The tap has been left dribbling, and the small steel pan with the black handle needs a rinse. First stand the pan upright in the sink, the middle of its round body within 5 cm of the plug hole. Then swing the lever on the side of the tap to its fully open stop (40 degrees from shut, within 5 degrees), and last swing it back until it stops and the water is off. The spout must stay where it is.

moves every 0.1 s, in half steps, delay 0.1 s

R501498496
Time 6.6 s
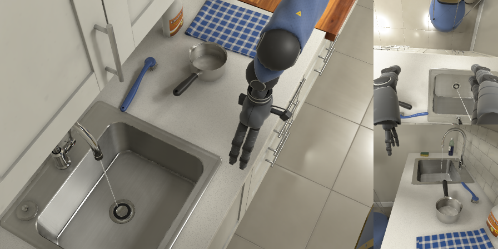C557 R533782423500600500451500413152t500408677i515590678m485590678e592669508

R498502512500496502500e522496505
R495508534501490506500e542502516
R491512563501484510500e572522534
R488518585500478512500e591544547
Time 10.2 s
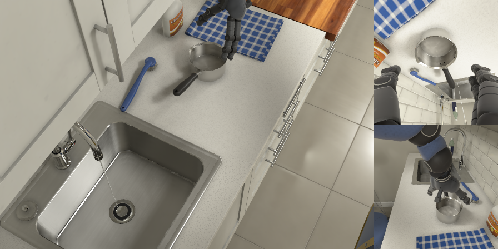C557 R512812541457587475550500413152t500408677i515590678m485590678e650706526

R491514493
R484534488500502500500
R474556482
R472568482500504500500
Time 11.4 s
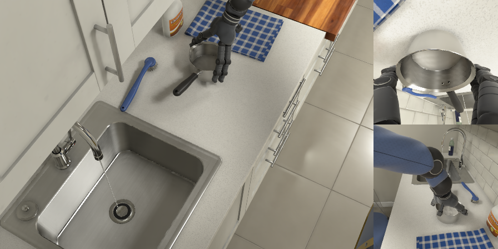C557 R505838537457587475549500413152t500408677i515590678m485590678e639715527

hold
R501496496i500492500m500492500
Ri500488500m500488500
Ri500489500m500489500
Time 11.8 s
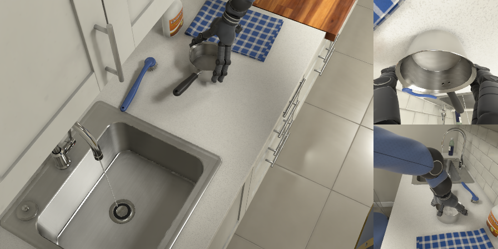C557 R505838537456587476549500413152t500408677i515585679m485585679e639715527

Ri500490499m500490499
Ri500489499m500489499
Ri500489500m500489500
Rt500505502i500498501m500499501
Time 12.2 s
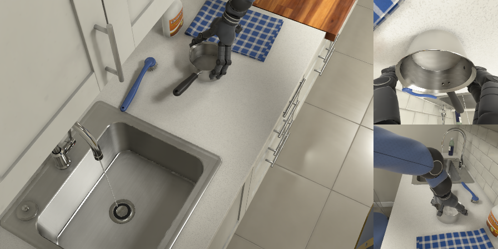C557 R505838537457587476548500413141t500408676i515572678m485570678e639715527

Rt500515505i500493502m500494502
Rt500525507i500485502m500487502
Rt500525506i500479501m500482501
Rt500523504i500476501m500479500
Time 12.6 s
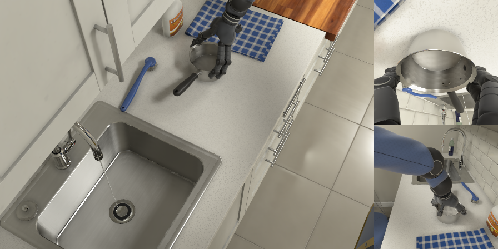C557 R505838537457587475548500413132t500415679i515572678m485568679e639715527

Rt500521504i500475501m500479501
hold
hold
hold
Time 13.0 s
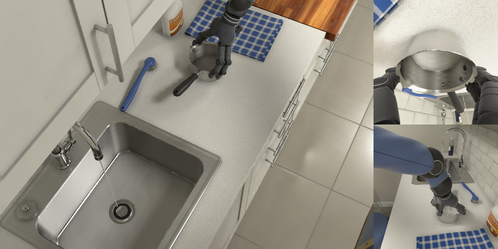C557 R505838537457587475548499413130t500417678i515572678m485567678e638715527

hold
hold
R502496500
hold
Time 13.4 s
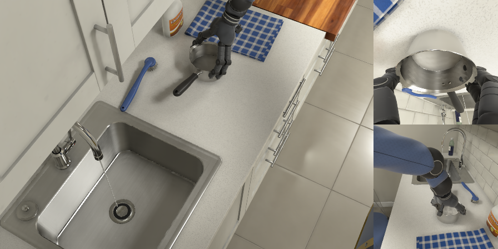C557 R505838537457587475548499413130t500417678i515572678m485567678e638715527

hold
hold
R501478496
R497460492
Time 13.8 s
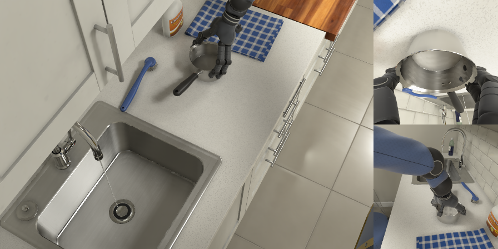C557 R505838537457587475548499412130t500417678i515572678m485567678e638715527

R487440476502498502500
R478436457500494500500e484478498
R461452434500490500500e460480497
R445480414500486500500e444488498
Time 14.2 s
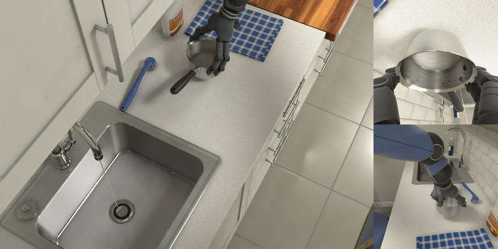C557 R502827532457587475551500414130t500417678i515572678m485567678e640712527

R440496405500484500500
R441498403500484500500
R442496405498484500500
R443494403498484500500e425498490
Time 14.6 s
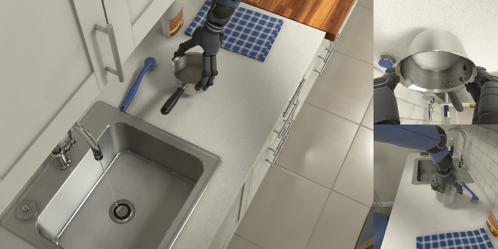C557 R489827513460587471560500420130t500417678i515572678m485567678e628710526

R443494403500484502500e421496485
R441494403500484502500t500519504i500475501
R442496405500484500500
R441496403500484500500
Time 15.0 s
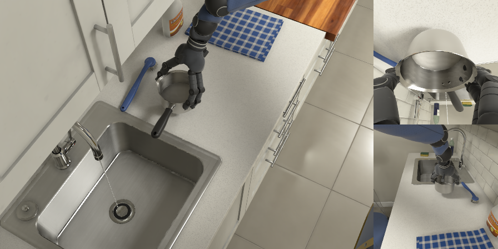C557 R477827493464587466569500427130t500417678i515571678m485567678e613709523

R441496403500484500500e414502476
R440494405500484500500e415502474
R442494405500484502500e417504471
R442496405498484502500e416508466
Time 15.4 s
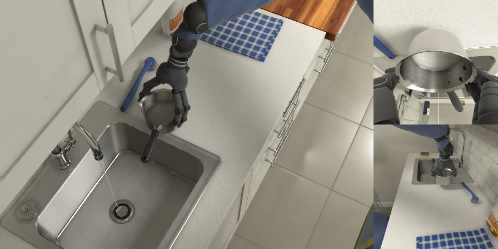C557 R464827473468587462577500436129t500417678i515571678m485567679e595709518

R443496403498484500500e414504464
R442496405500484500500
R447496414500486500500
R454496425500488502500
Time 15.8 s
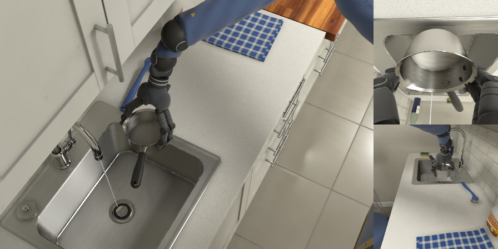C557 R452828453473587458584500445129t500417678i515571678m485567679e578709511

R465494445500492502500
R477494461500494500500
R489494478500496500500
hold
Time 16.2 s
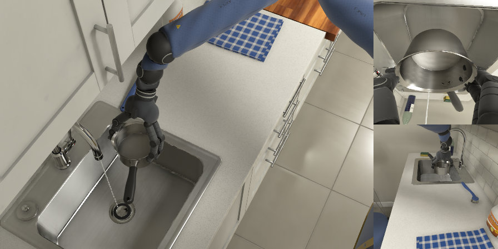C557 R445828442476587456587499451129t500417678i515571678m485567679e567710504

hold
hold
R491504479e483510490
R479516459e465516477
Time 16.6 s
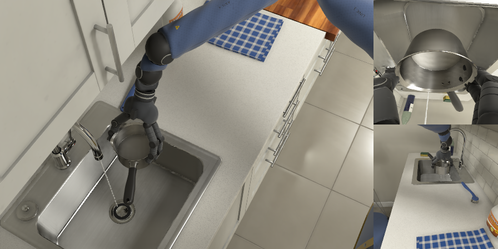C557 R445828442476587456587500451129t500417678i515571678m485567679e566710504

R466530437e450528469
R459540428
R460556424
R465564435e443550458
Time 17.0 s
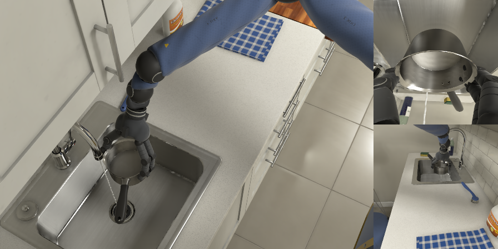C557 R438836429476587456587499451129t500417678i515571678m485567679e557714498

R475576450e455556462
R483588463
R487594474
R493596481
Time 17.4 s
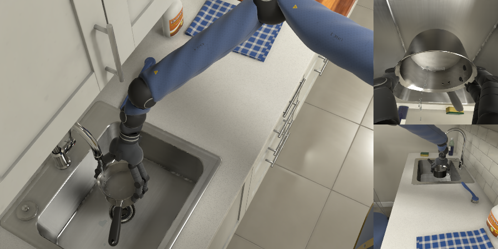C557 R433853420476587456587499451129t500417678i515571678m485567679e548725490

R496592487e478566471
R495582489e480560471
R497564494e485550476
R502550498e496544485
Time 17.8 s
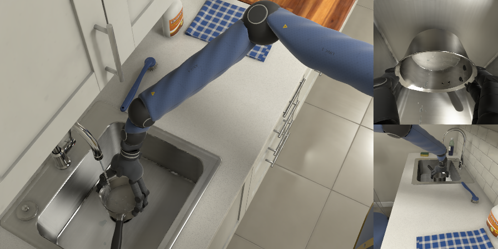C557 R431873417476587456587499451129t500417678i515571678m485567679e543738483

R504532499e495530489
R502518500e495520491
R500506498500500502500e495514493
R500504498e497512494
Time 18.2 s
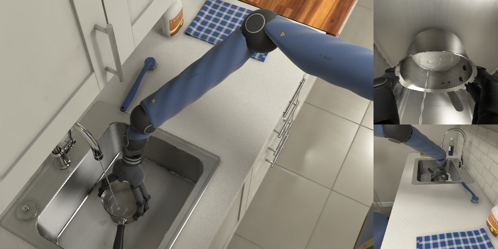C557 R431880417476587456587499451129t500417678i515571678m485567679e542744481

hold
hold
hold
Rt500518505i500475502
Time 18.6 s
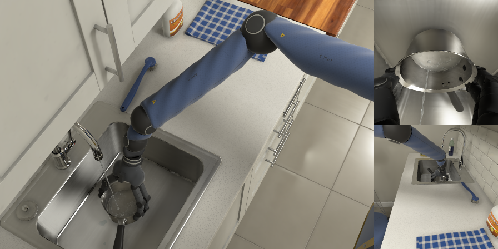C557 R431881417476586456587500451129t500417678i515571678m485567679e542745481

hold
R502500498t500509503i500487502m500490501
Rt500501500i500500499m500500501
Rt500499500i500502500m500502500
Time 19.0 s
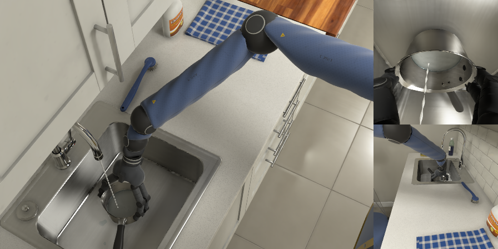C557 R431881417476586456587499451131t500415677i515571678m485567679e542745481

Rt500499500i500503500m500502500
Rt500498500i500503500m500503500
Rt500500501i500510500m500512500
R501496496t500498501i500515500m500521499
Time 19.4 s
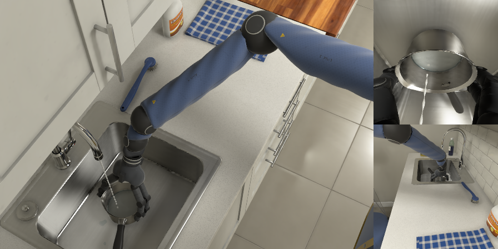C557 R431881417476586456587499451139t500412676i515575678m485572679e542745481

Rt500498501m500516500
Rt500498500i500507500m500508499
Rt500497499i500502500m500501500
Rt500498499
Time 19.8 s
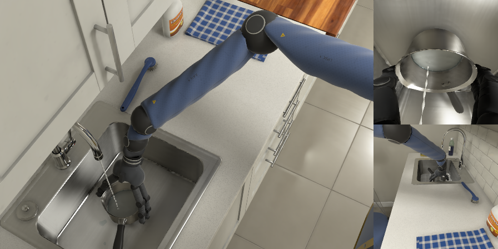C557 R431881417475586456587500451152t500408677i515591678m485590678e542745481

Rt500499500
Rt500501500
Rt500502501
hold
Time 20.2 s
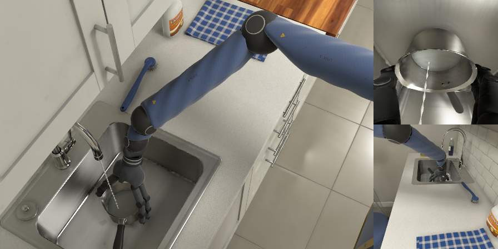C557 R431881417475586456587500451152t500407676i515591678m485590678e542745481

hold
hold
hold
hold
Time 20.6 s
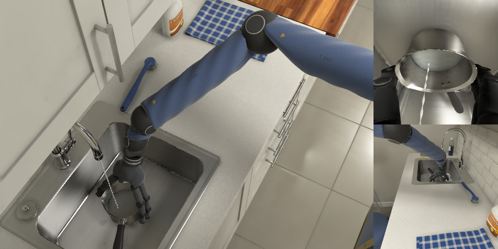C557 R431881417475586456587500451152t500408677i515591678m485590678e542745481

R504478501
R506456503
R507430509
R512418514
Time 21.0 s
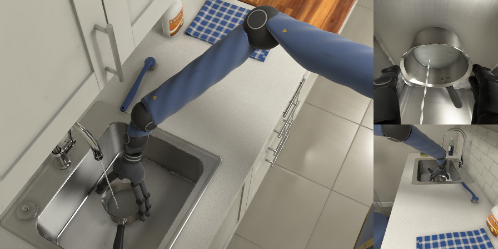C557 R432875418475586456587500451152t500408677i515591678m485590678e543742483

R519408527
R525406536t500504500i500495500m500496500e529436536
R531406541498502502500t500512500i500487500m500488500
R539408538494502503500i500488500m500488500
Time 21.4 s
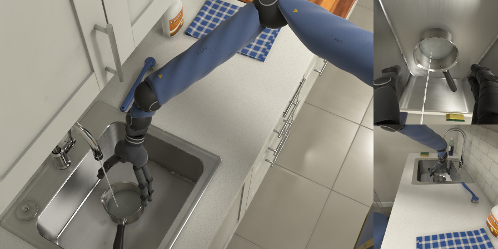C557 R436856424474586456587501450152t500411677i515587678m485587678e549730491

R552412535489504507500t500510499i500489499m500489499
R556412532485506510500t500507500i500489500m500489500
R558414534482510514500t500506500i500488500m500488500
R550416535479510517500t500506500i500487500m500488500e614500564
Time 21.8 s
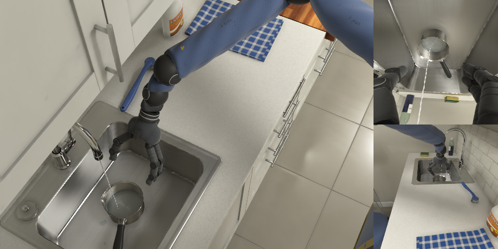C557 R446838432467581451584502446124t500424677i515571678m485571678e567722504

R531424541475512519500t500507499i500488500m500488500
R508432545473512521500t500508499i500488500m500488500
R481446552473512523500t500508500i500488500m500488500
R460458553473514523500t500509500i500488500m500488500
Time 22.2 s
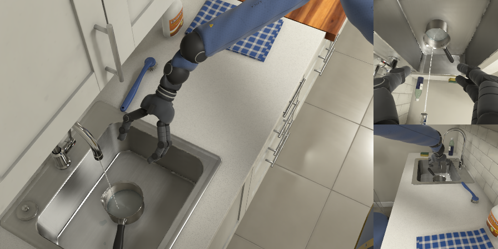C557 R450823442452567443579504438100t500433676i515556678m485556678e589723516

R446466555472514524500t500509500i500488500m500488500
R438470556472514524500t500510500i500488500m500488500e516562500
R434474556472514524500t500510500i500488500m500488500
R432474553472516524500t500510500i500488500m500488500
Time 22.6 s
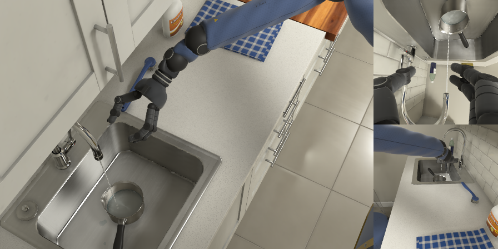C557 R438816454438547438572503430074t500445677i515541678m485542678e597733518

R430476553472516524500t500512500i500495500m500495500
R429478549474516525500t500512500i500495500m500495500
R426488526481512518500t500512500m500496500
R425500500490508511500t500503500i500499500m500499500
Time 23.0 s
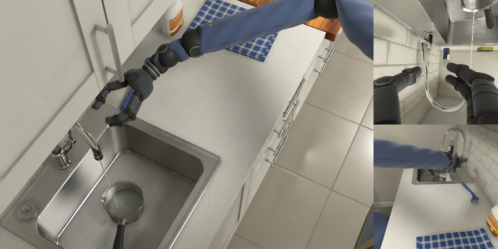C557 R423811465426526438564500423051t500459677i515532678m485533678e595747515

R436502483t500505499i500494499m500494499e442530468
R456506482497504504500t500504500i500499500m500499500e455518476
R477500489t500505500e476512485
Rt500501500i500501500m500499500
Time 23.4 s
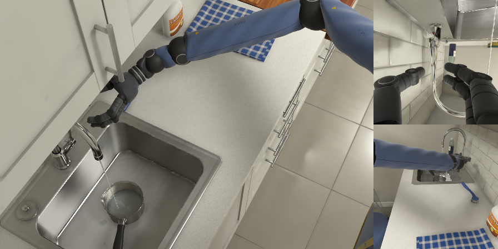C557 R412812463424521439563499422041t500465676i515529678m485529678e585753510

Rt500507498i500495499m500495499
R501498496t500502500i500501500m500501500
hold
Rt500498501
